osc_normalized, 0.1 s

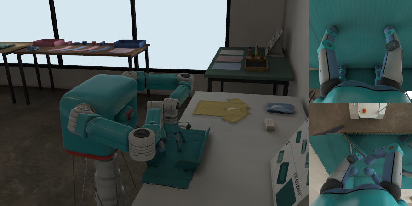R 315 -93 65, 0 1 -100, 70 71 1, 6, tips 0 1 122, 19 0 91, 0 20 91, -19 0 91. L 340 86 13, 0 0 -100, 71 -71 0, 126, tips 0 73 123, 72 0 123, 0 -72 124, -73 0 124. Base. Camera 689 -1294 781, -28 89 -35, 96 28 -4

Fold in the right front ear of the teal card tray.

[0.012, -0.035, 0.006, 0.000, 0.000, 0.000, 0.90, 0.000, 0.000, 0.000, 0.000, 0.000, 0.000, 0.000, 0.000, 0.000, 0.000, 0.000, 0.000, 0.011, 0.002, 0.060, 0.003, 0.003, 0.002, -0.97, 0.000, 0.000, 0.000, 0.006, 0.000, -0.001, 0.000, 0.000, 0.000, 0.000, 0.000, 0.000, 0.000, 0.000, 0.000]
